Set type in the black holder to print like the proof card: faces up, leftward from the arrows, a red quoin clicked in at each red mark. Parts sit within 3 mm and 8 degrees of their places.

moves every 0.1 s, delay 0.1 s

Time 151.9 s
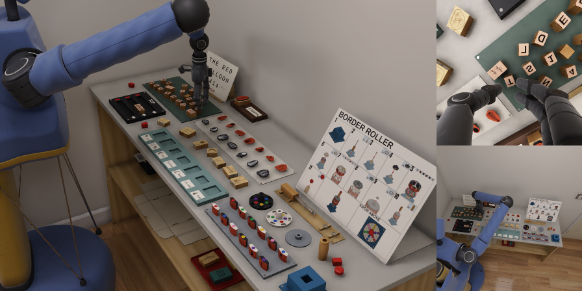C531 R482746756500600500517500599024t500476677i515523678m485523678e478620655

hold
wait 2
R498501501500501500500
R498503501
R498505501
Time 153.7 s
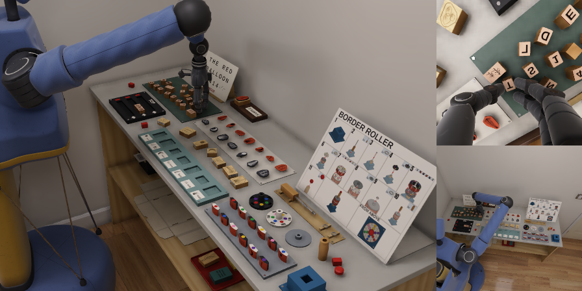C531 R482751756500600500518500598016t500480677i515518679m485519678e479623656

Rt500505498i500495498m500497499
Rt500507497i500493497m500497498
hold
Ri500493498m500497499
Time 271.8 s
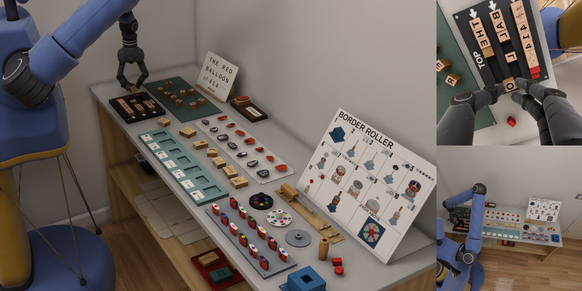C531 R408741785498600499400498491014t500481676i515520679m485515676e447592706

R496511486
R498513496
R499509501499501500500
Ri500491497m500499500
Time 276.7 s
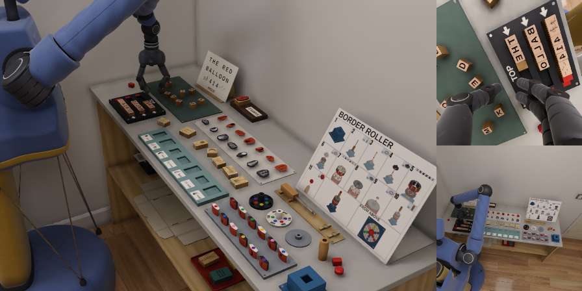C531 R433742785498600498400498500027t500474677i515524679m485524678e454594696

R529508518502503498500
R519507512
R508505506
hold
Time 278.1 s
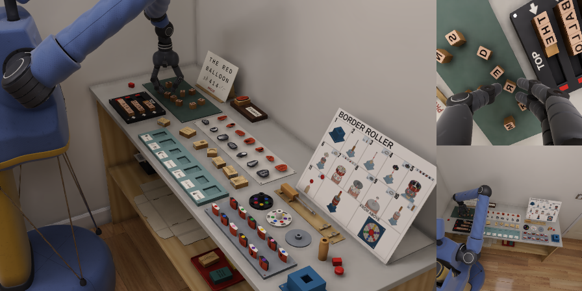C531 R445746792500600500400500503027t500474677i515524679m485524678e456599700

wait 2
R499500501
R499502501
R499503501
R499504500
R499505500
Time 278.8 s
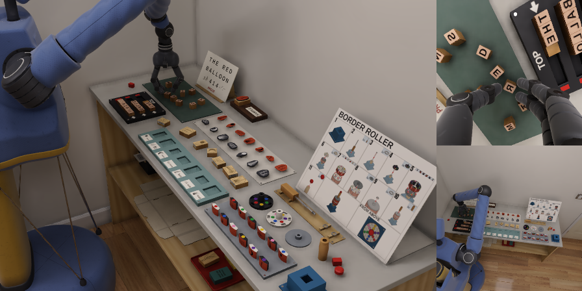C531 R445747792500600500400500503027t500474677i515524679m485524678e456600701

R499505500
R499505501
R499505501
R498504501
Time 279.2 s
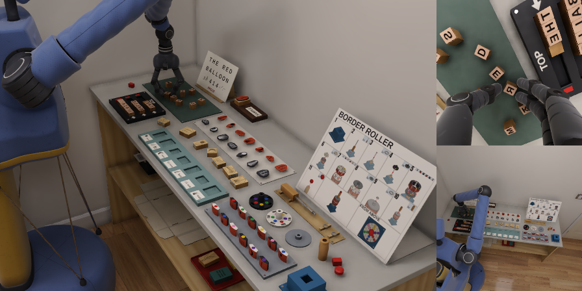C531 R445750792499600500400499503027t500474677i515524679m485524678e457602701

hold
hold
Rt500505500i500495500m500497501
Ri500494500m500496501
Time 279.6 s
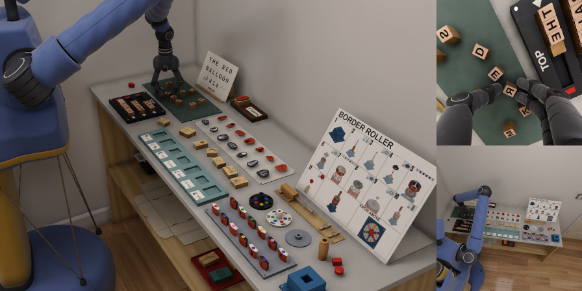C531 R445751792500600500400500503026t500475677i515524679m485524678e458603702

Rt500505500i500494499m500495500
Rt500502499i500498499m500498499
Rt500504499i500496499m500496499
Rt500507497i500495498m500494498
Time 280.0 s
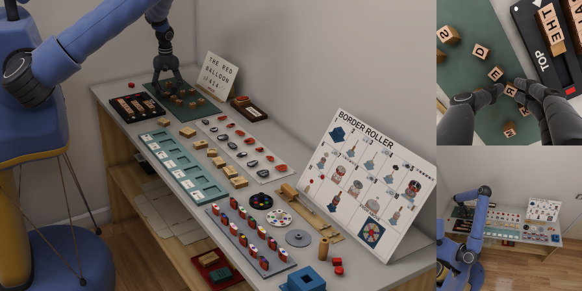C531 R445751792500600500400500503018t500479677i515519678m485521678e458603702

Rt500508497i500494498m500493498
hold
hold
R499493500t500505499m500492498
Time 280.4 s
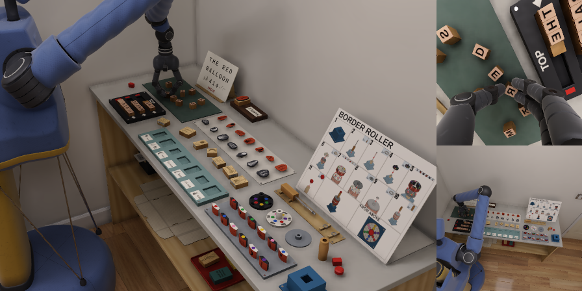C531 R445751792500600500400500503013t500481675i515513676m485521678e458603702

R499486500
R499480500m500492497e494488496
R498480500500499500500
R495484499500496500500
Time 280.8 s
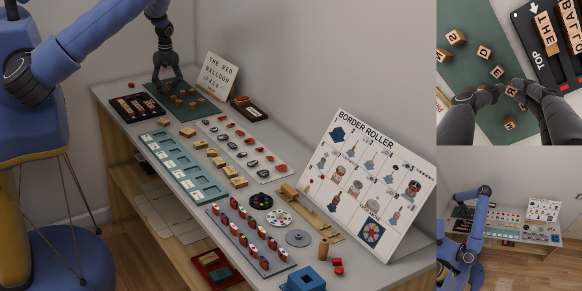C531 R445744792500600500400500503013t500481676i515513676m485521678e455598699

R491490498500491500500
R481493495499481500500
R472494493499471501500
R462495490499463502500e484483504
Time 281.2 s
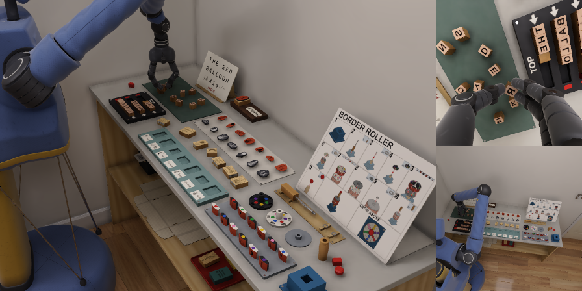C531 R438741790499600500403499477013t500481676i515513676m485521678e452593699

R459497488500459502500e482482505
R460500489500460502500e485486506
R465503490500464502500e489491507
R475505493500474502500e493496507
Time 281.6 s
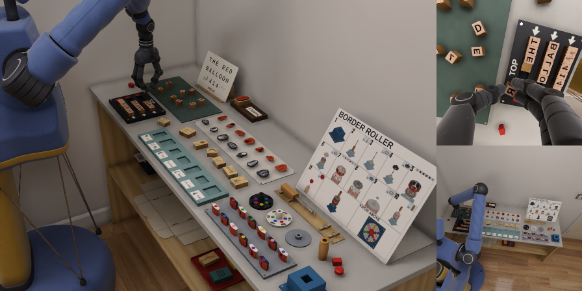C531 R424741786498600499426498433013t500481676i515513676m485521678e446587701

R483507496500483501500
R492510499500492501500
R496512500
R499509500
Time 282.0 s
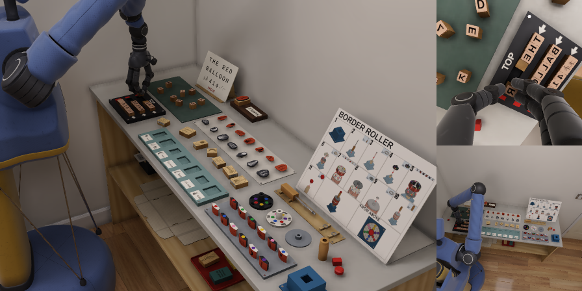C531 R418745784497600498442497418013t500481676i515513676m485521678e444586704

R499503500500500500500
hold
hold
hold
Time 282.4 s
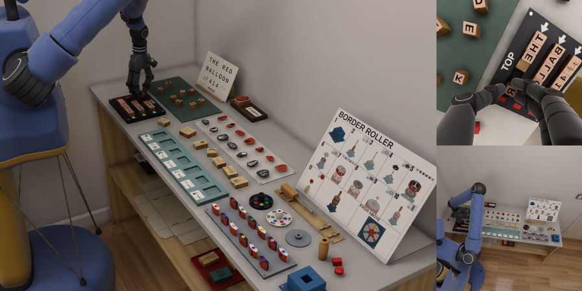C531 R418746784497600498442497418013t500481676i515513676m485521678e445588705

R499501501500500498500
R499503501499501496500
R499504500
R499504500
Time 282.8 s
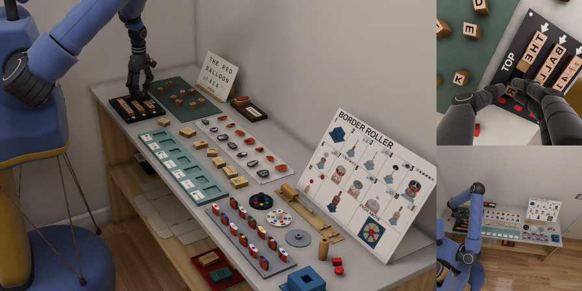C531 R418748784500600498442498419013t500481676i515513676m485521678e443588708

R500505500
R499505500i500499500m500492498
R499503500t500502499m500496499
R498501500t500499500i500501500m500501500
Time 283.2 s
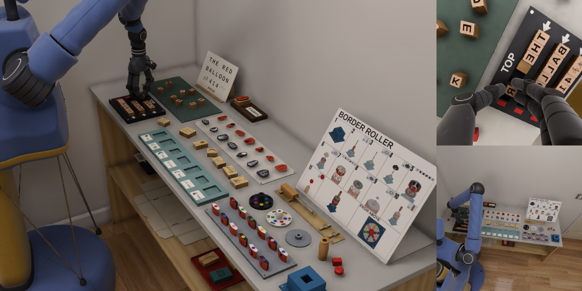C531 R418750784500600498442498419013t500481676i515512676m485521678e444589709

Rt500498500i500503500m500502500
Rt500497500i500504500m500503500
Rt500497500i500504500m500503500
hold
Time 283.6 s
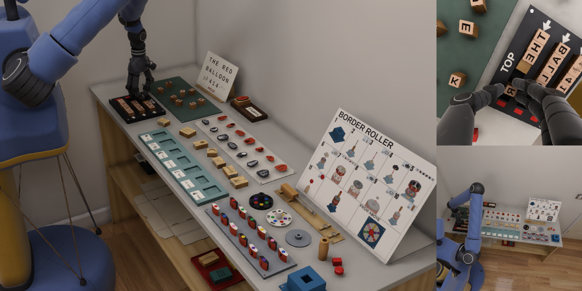C531 R418750784500600498442498419018t500479676i515515676m485523679e444589709

Rt500498500i500505501m500500499
Ri500505501
Rt500499500i500505502m500499500
hold
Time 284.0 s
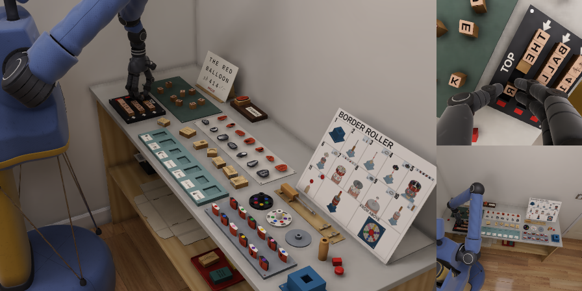C531 R418750784500600498442498419023t500476676i515520677m485524678e444589709

Ri500502501
hold
Ri500501500
R499495500
R499490500
R499486500
R499483500t500498500i500502500m500501499e494490493
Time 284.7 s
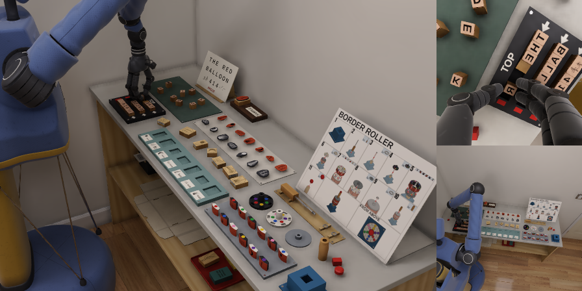C531 R418748784500600498442498419024t500476676i515523678m485524678e443588708

R504484501500502500500
R512488502500506500500m500501500
R528493503500513500500
R545496504501521499500e516509485
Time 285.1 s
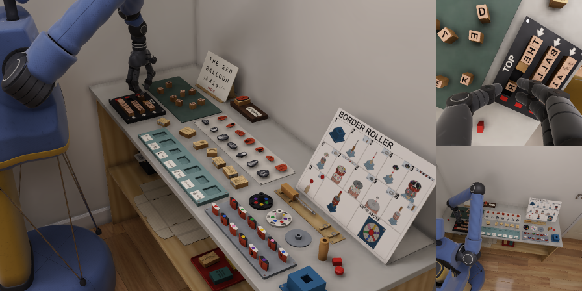C531 R421742784500600498437498422028t500474676i515524678m485525678e444586703

R556500505501526499500e521514484
R558504505501528499500e523518487
R548508504501523499500e520519491
R533509503501516499500e515516496
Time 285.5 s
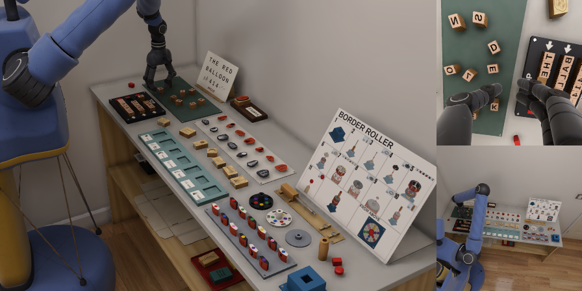C531 R442742786499600499415499447028t500474676i515525678m485525678e450590698

R517507502501509499500
R505503502
R499501501
hold
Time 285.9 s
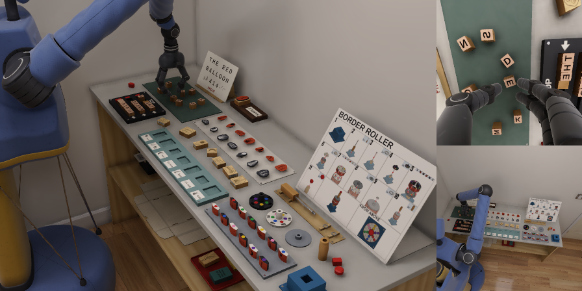C531 R451746786500600500408500461028t500474676i515525678m485525678e455595696

hold
hold
R499501501
R498503501
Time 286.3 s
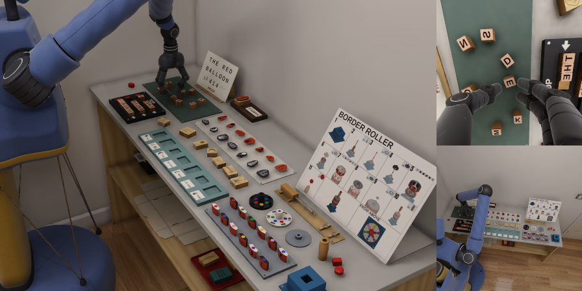C531 R451746786500600500408500460028t500474676i515525678m485525678e455595696

R498504500
R499505500
R499505501
R499505501
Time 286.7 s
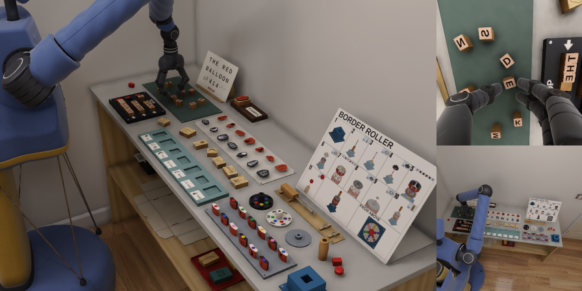C531 R451748786500600500408500460028t500474676i515525678m485525678e455596697

R499505500
R498505500
R498503500
hold
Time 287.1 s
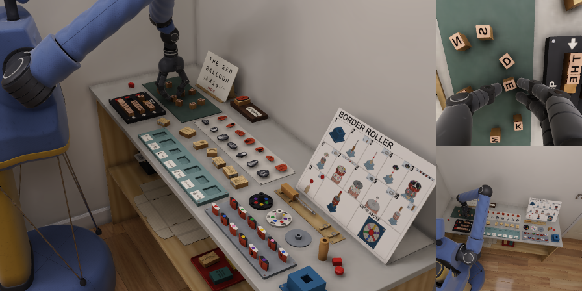C531 R451751786500600500408500460028t500474676i515525678m485525678e456598698

Rt500501500i500499500m500498500
R499499501t500504500i500495500m500495500
Rm500495500
Rt500504500m500495500
Rt500501500i500499500m500499500
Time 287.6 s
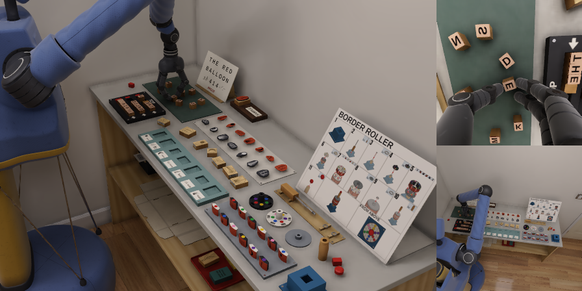C531 R451751786500600500408500460021t500477676i515521678m485521678e456598698

Rt500503499i500498499m500498499
Rt500505498i500496498m500496498
Rt500507497i500494498m500495498
Rt500506498
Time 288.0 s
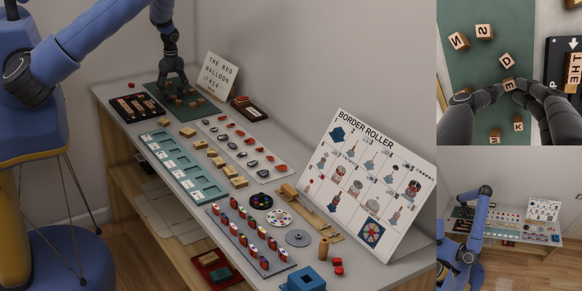C531 R451751786500600500408500460016t500480675i515520677m485516677e456598698

hold
Ri500494498
Ri500493498m500499500
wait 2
R499495500
R499489500
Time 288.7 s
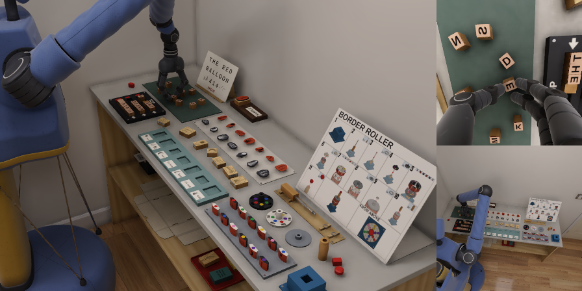C531 R451751786500600500408500460014t500481675i515520678m485514676e456598698

R499482500
R498479501e492488496
R493481502500501500500
R485486503499503500500
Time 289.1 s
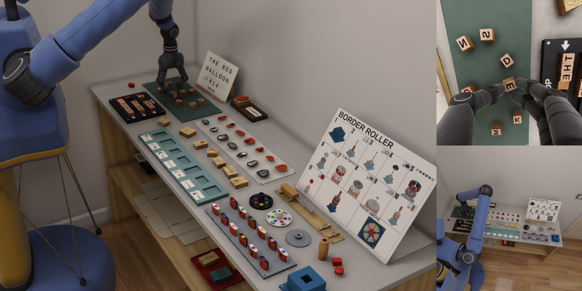C531 R451744786500600500408500460014t500481675i515520678m485514676e453593695

R467492505499508501500
R448494507499513501500e495500513
R436497508499517501500e493502519
R432499509498518501500e492505524
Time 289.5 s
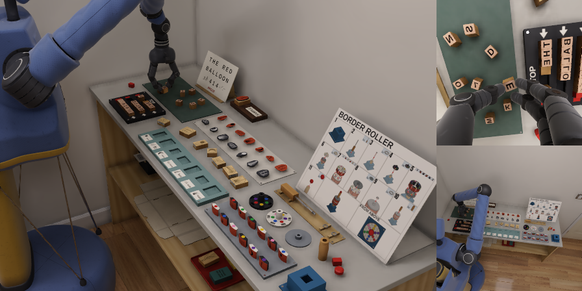C531 R438741788499600500404499471014t500481675i515520678m485514676e451592698

R443504508498515501500e495510524
R461507506499510501500e498510518
R479511503500505501500
R491513501
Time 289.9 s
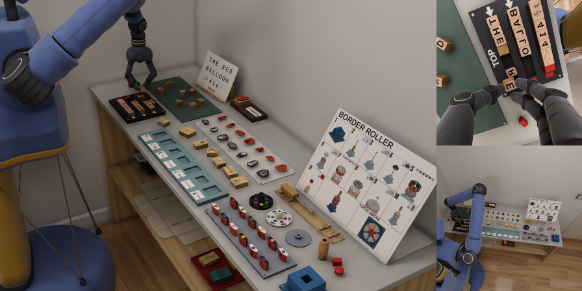C531 R415743791498600498400498492014t500481675i515520678m485514676e448595708

R498510500
hold
hold
hold
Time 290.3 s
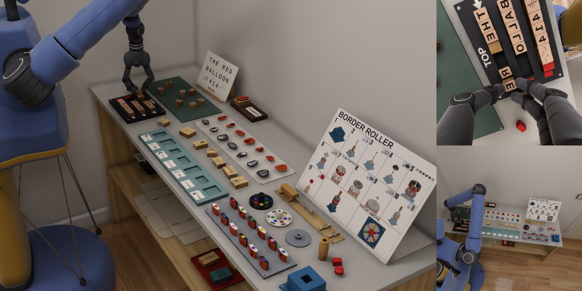C531 R414746791498600498400498493014t500481675i515520678m485514676e449597709

hold
R500500500499500500500
R500502500498500501500
R500503499498500501500
R500503498
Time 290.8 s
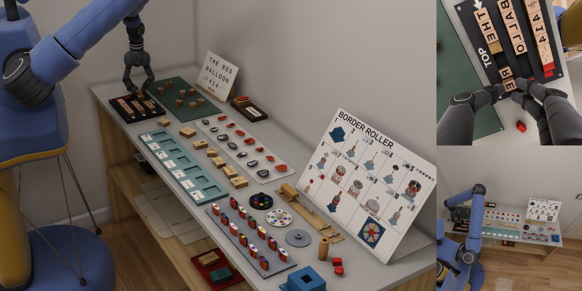C531 R414747791497600497400497493014t500481675i515520678m485514676e449597710

R501501496
R502500495
R502499495
R502499495
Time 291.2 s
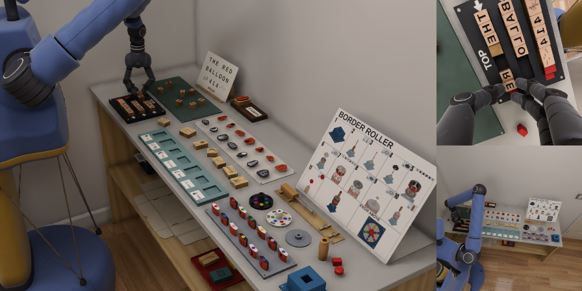C531 R415748790497600496400496493014t500481675i515520678m485514676e450598709

R502499495
R502499495
R502499495
R502499495
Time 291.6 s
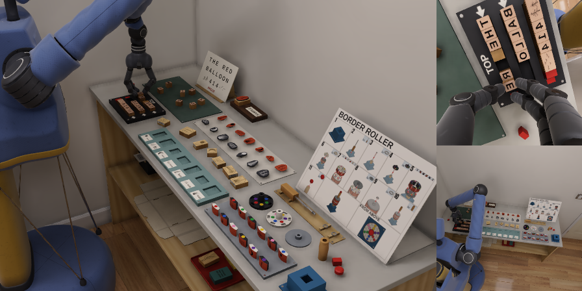C531 R416748788497600496400496493014t500481675i515520678m485514676e451598707

R502499495
R502499496
R502499496
R502499495t500504499i500492497
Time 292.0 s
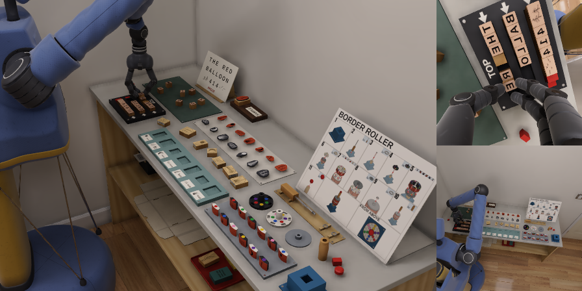C531 R417748786497600496400496493014t500481675i515520678m485514676e452598705

R502499495e500498498
R501500496
R500502498
R500504499499500500500
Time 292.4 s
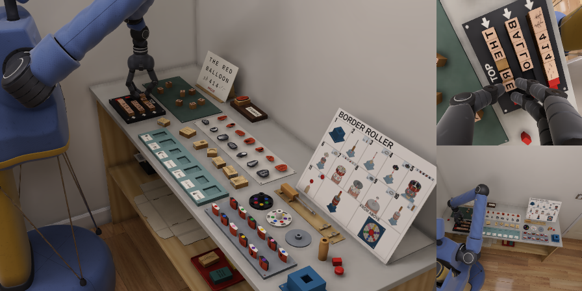C531 R418748783497600496400496493014t500480676i515520677m485514676e453597704

R500504499
R499503499t500503499i500496499
Rt500501500i500499500
R499500500t500499500i500501500m500501500
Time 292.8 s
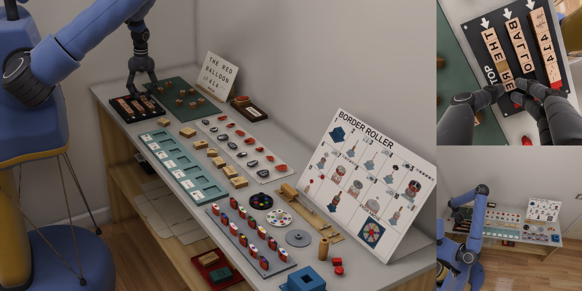C531 R419750783497600495400496493014t500480676i515520677m485514676e453598704

Rt500497500i500502500m500503500
hold
hold
Rm500502500
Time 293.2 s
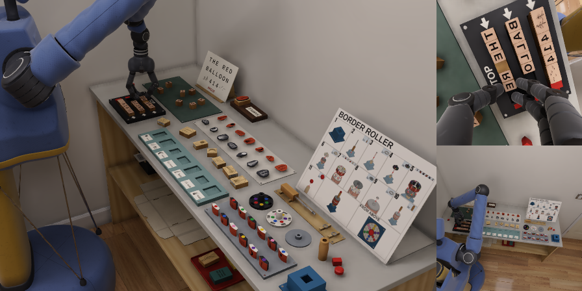C531 R419750783497600495400496493019t500477676i515522678m485516676e453598704

Rt500499500m500504501
Rm500505501
Ri500501500m500505501
Rt500499501m500503501
R499497501m500502501
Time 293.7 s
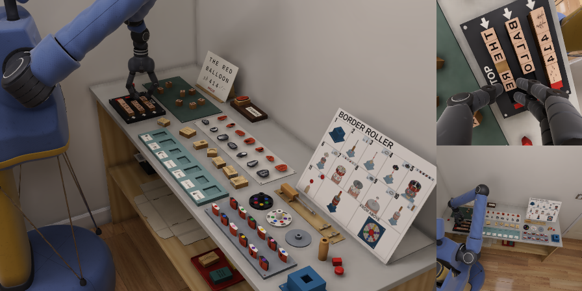C531 R419750783497600495400496493022t500476676i515522678m485521677e453598704

R499493501
R499488500
R499484500
R501484501500501499500
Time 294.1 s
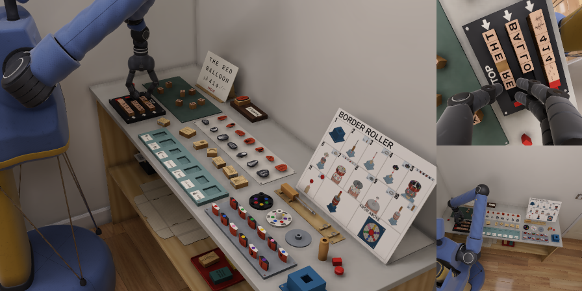C531 R419747783497600495400496493025t500476677i515523678m485523678e452595702

R507487503500505499500
R516491507500511499500e503500493
R530493512500520499500e507505493
R543495517501528498500e511511494
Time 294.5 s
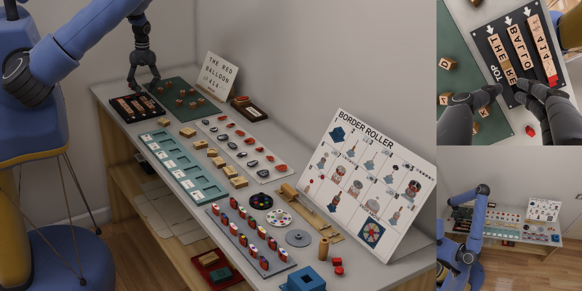C531 R422742784497600496400497500025t500476677i515523678m485523678e452594700

R555498521501535498500e515517496
R560501522501539498500e516522499
R562502523501540497500e516525502
R560502522501539497500e515526504
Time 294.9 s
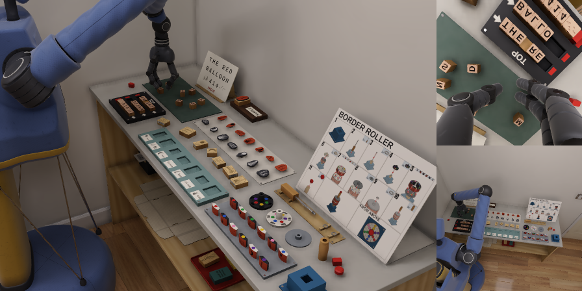C531 R447741793498600498415499553025t500476677i515523678m485523678e459603699

R555504521501535497500e513525506
R545506517501529498500e511524507
R531508512501521498500e508520507
R518507508501513498500
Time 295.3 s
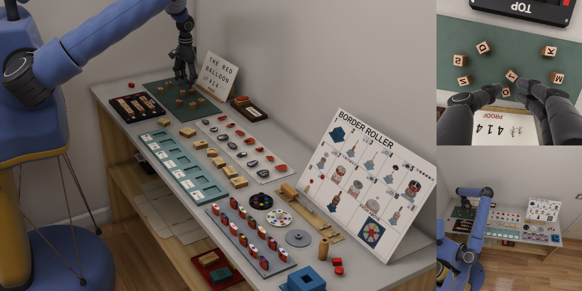C531 R467743800498600499445500583025t500476677i515523678m485523678e463610700

R507505504501506498500
hold
hold
hold
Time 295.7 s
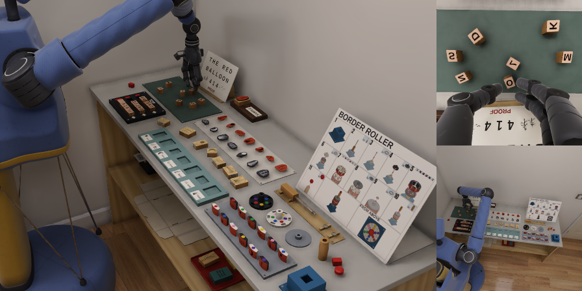C531 R473746802500600500456500590025t500476677i515523678m485523678e464614701

hold
R499500500
R499502500
R499504500
